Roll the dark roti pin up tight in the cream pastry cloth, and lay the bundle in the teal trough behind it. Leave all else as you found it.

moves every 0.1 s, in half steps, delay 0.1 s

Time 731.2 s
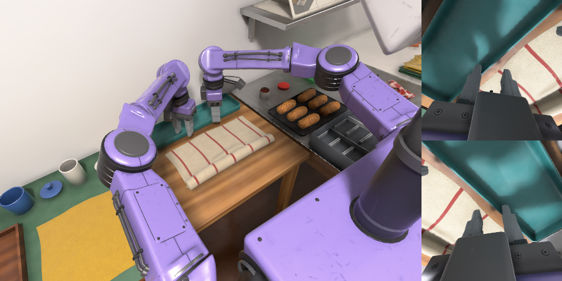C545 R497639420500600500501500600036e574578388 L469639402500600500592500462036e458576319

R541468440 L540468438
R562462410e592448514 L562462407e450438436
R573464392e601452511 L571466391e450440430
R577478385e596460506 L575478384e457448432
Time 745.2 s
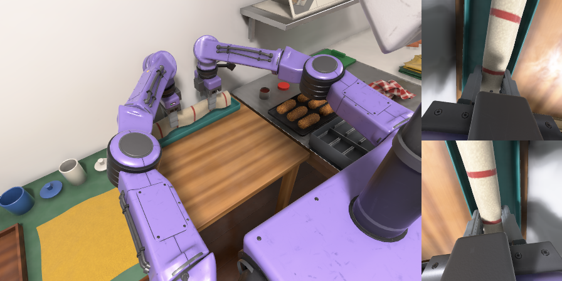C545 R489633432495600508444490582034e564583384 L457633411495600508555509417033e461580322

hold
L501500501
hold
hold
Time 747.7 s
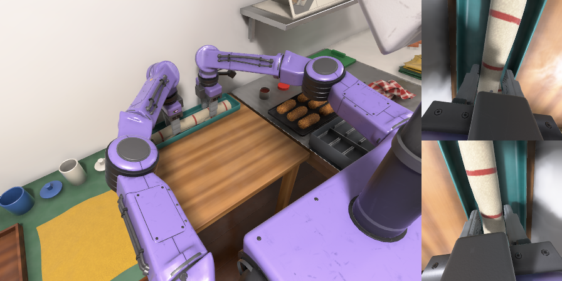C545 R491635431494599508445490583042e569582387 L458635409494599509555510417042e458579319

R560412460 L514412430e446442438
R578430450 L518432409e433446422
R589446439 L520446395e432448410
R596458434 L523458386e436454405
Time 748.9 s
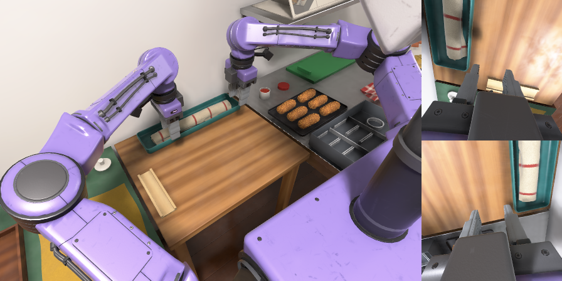C545 R516616414494599508445490583042e601569391 L464616379494599509555510417042e441564295

hold
hold
hold
hold
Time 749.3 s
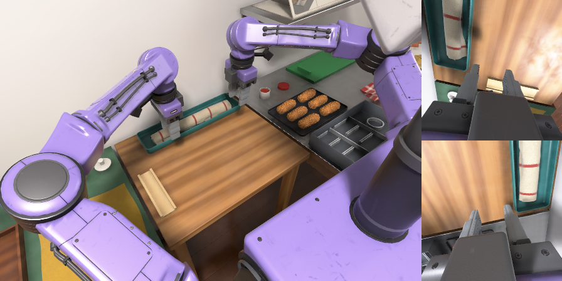C545 R516616414494599508445490583042e601569391 L464616379494599509555510417042e441564295

hold
hold
hold
hold
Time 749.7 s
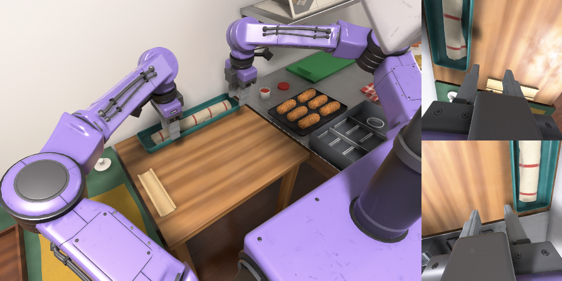C545 R516616414494599508445490583042e601569391 L464616379494599509555510417042e441564295

hold
hold
hold
hold
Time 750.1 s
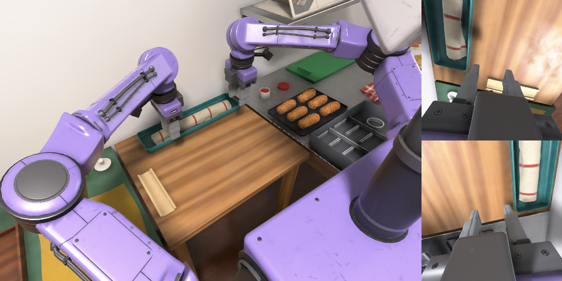C545 R516616414494599508445490583042e601569391 L464616379494599509555510417042e441564295

done
